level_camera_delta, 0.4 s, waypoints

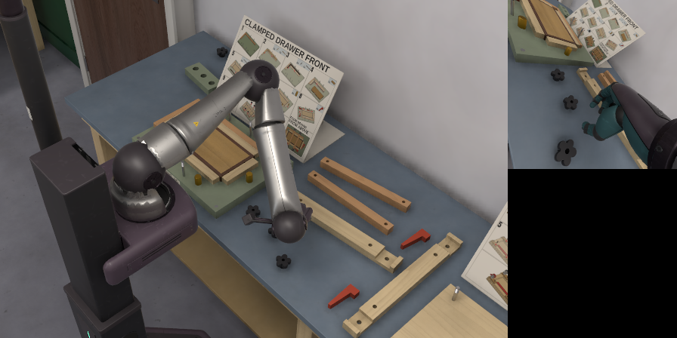R 87 1369 1133, 2 99 15, 18 -16 97, 20, tips 15 22 124, 15 71 126, 7 43 75, -10 40 66, -21 39 60. Base. Camera 1440, 0 71 70, 100 0 0

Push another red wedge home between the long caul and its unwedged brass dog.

R618513385487533504501t500500500i500500500m500500500r500500499l500500500 B500500500
